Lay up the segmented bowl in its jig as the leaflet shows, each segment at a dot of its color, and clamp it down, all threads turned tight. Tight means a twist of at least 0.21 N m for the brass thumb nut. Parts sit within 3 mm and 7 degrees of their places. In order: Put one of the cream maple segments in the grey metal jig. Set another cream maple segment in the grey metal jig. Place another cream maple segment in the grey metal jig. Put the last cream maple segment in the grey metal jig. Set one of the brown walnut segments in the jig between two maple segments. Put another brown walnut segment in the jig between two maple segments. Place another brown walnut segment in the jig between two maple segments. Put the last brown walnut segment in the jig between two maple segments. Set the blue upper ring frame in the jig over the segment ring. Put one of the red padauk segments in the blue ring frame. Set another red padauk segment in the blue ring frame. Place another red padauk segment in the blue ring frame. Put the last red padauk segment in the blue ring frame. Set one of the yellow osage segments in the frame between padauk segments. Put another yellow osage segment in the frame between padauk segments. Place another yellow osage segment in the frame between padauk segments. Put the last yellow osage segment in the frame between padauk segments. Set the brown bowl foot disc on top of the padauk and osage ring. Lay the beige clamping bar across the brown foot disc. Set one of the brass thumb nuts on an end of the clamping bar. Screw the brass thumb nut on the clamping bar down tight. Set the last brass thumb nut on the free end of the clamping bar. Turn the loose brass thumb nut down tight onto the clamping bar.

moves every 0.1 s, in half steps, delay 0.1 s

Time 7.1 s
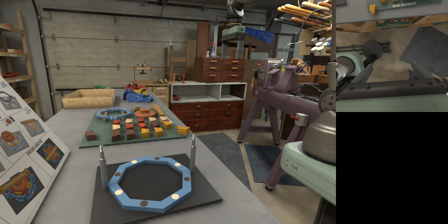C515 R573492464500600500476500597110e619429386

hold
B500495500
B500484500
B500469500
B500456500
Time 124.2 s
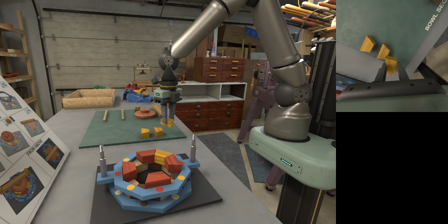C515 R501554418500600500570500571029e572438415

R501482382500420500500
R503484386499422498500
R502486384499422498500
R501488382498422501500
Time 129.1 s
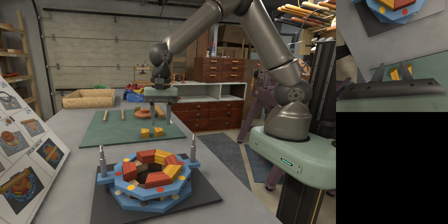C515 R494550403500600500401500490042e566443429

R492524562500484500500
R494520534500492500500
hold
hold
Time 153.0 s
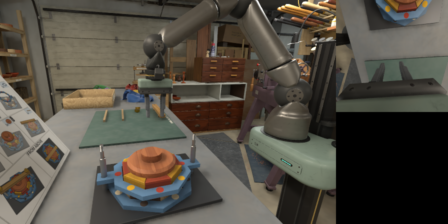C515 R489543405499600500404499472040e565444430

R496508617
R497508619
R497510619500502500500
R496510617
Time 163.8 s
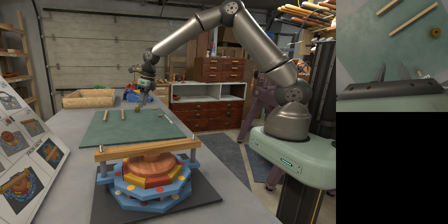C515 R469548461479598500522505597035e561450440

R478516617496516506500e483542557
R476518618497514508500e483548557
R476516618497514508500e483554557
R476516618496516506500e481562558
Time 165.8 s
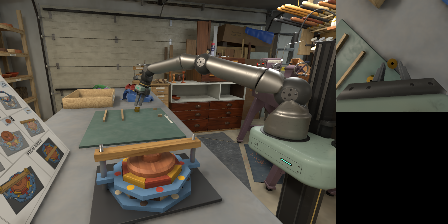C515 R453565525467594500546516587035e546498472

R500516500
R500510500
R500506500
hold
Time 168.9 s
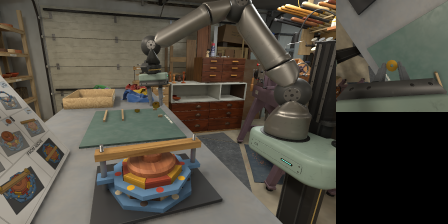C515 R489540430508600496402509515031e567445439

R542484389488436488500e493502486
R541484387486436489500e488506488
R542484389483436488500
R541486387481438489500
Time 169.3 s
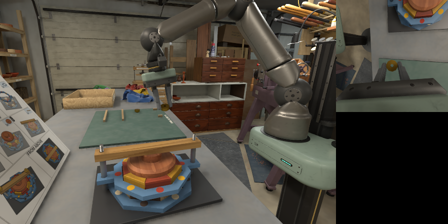C515 R499536402521598495410517459031e566445435

R541490387480438490500
R543492386480438490500
R541494387477438489500
R538498393475442490500
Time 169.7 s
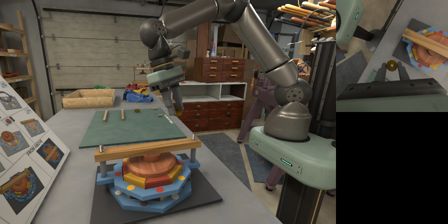C515 R509533376532595494442514420031e559448430

R537502405478448491500
R528508429484462494500
R516514455488478497500
R508510479492490497500
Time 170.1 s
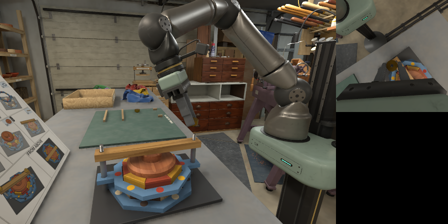C515 R516534356540591493478503402031e550454425

hold
hold
hold
hold
R499504503
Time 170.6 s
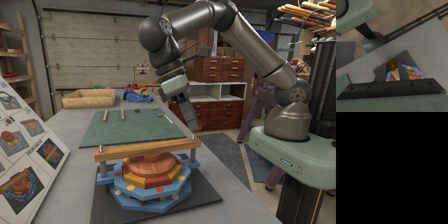C515 R517535353542591492482499402031e548456424

R500508504
R500514504
R501516502
R500514500
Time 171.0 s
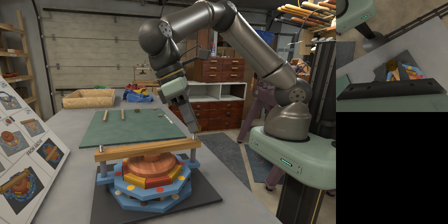C515 R517537354542591492482500402031e548457425

R499510498
R499510498
R500510500
hold
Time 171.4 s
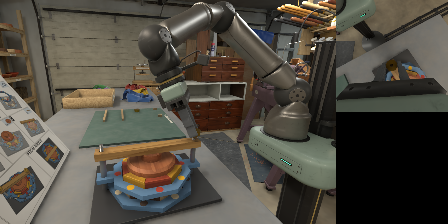C515 R517540354542591492482500402031e547458425

R500504500
hold
hold
R500500500
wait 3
R500500500500500500513
hold
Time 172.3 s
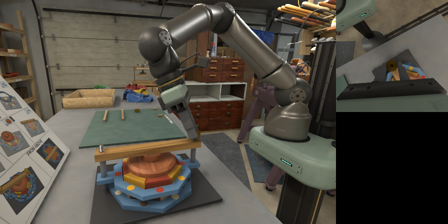C515 R517540354542591492482500402031e547458425

hold
hold
R500502500500500504500
R500504500503500516500
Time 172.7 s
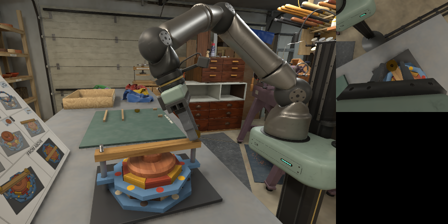C515 R517540354542591492482500402044e547458425

R500504500506500531500
R500502500507500543500
R498502501509500547500
R498500501508500540500
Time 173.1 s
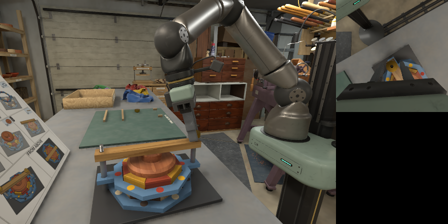C515 R517541354526596495482500402044e555450423

R498500501504500527500
R500500500502500513500
hold
hold
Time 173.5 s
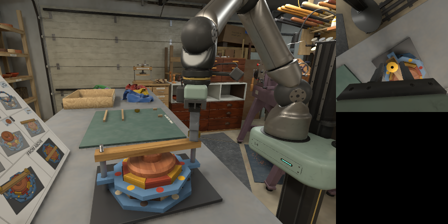C515 R517541354500600500482500402044e565442419

hold
R500500500500500500474
hold
hold
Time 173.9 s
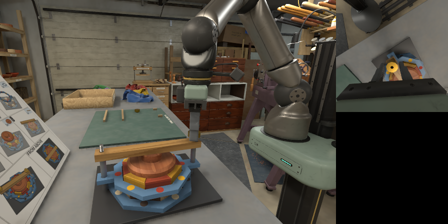C515 R517541354500600500482500402031e565442419

hold
R500500500500510500500
R500500500500534500500
R500500500500562500500
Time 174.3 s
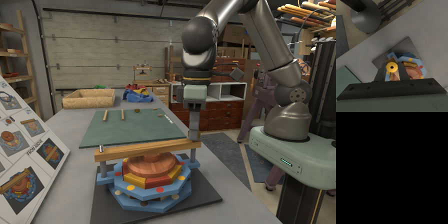C515 R517541354500600500476500403031e565442419

R500500500500588500500
R500500500500606500500
R500500500500612500500
R500500500500612500500
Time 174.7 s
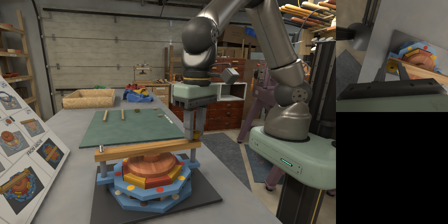C515 R517541354500600500419500442031e570439413

R500500500500612500500
R500500500502612499500
R498500501502612499500
R498500501500612500500
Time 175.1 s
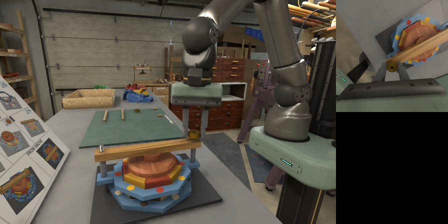C515 R517542354500600500403500523031e574437407

R498500501500614500500e509496487
R498500501500614500500
R498500501500612500500
R498500501502612499500
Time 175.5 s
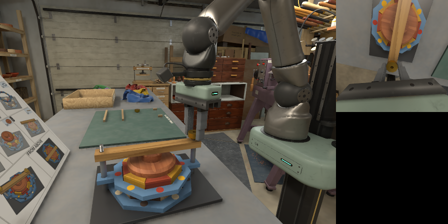C515 R517542354500600500455500589031e577436404

R498500501500614500500
R498500501500614500500
R498500501500612500500
R498500501500612500500
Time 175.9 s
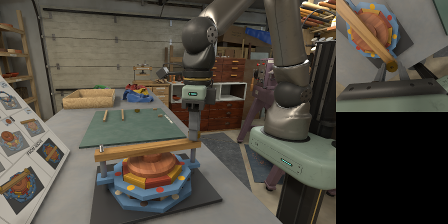C515 R517542354500600500539500592031e579436400

R498500501502612499500
R498500501502612499500
R498500501502612499500
R498500501502612499500
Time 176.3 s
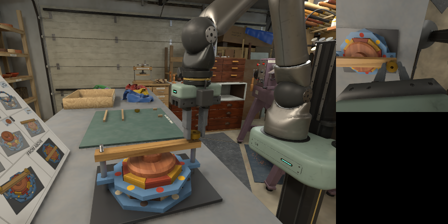C515 R517542354500600500595500531031e581435396

R498500501502614499500
R498500501500606500500e504500494
R498500501500584500500
R499500503500558500500
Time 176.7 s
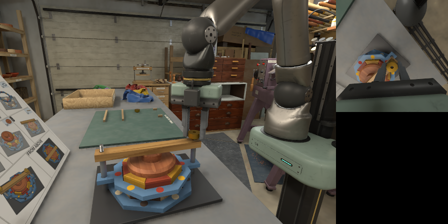C515 R517542354500600499588499452031e583435394

R498500501500528500500
hold
hold
R498500501500500500510
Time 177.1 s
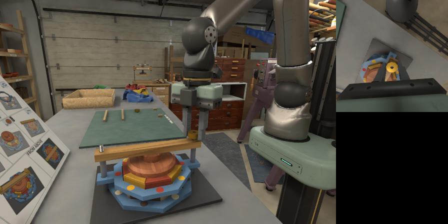C515 R517542354500600499577499436031e583435393

R498500501500500500509
R501500502502498499500
R503500501502478499500
R502500499500452500500
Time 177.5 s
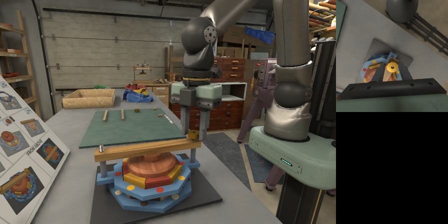C515 R517542354500600500578500438040e583435393

R500500500498426501500
R500500500500404500500
R500500500500392500500
R500502500500390500500
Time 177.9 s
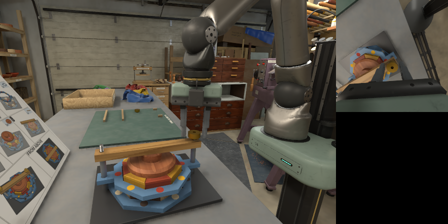C515 R517542354500600500600500495040e582435395

R500500500500390500500
R500500500500390500500
R500500500500390500500
R500500500500390500500
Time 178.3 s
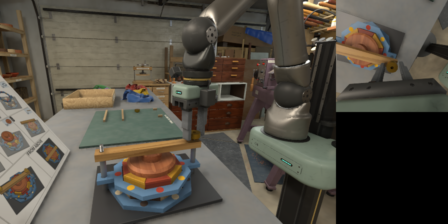C515 R517542354500600500570500571040e580435397

R500500500500390500500e487504519
R500500500500390500500
R500500500500392500500
R502500499500390500500
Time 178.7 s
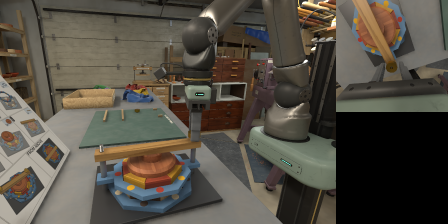C515 R517542354500600500493500600040e578436401

R500502500502390499500
R498500501500390500500
R500500500500390500500
R501500502500390500500
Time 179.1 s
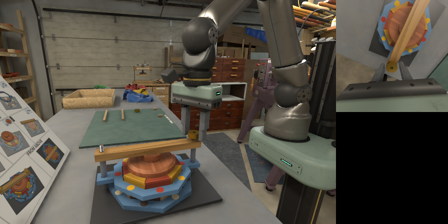C515 R517542354500600500421500561040e576436404

R499500498500390500500e481506525
R500500500500392500500
R500500500500392500500
R500502500500390500500
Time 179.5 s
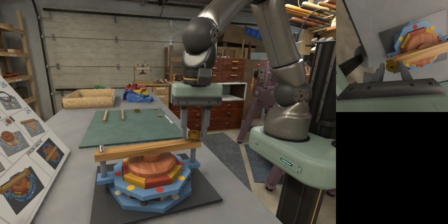C515 R517542354500600500402500482040e573438409

R498500501500390500500
R500500500500392500500
R502500499500408500500
R500500500500428500500
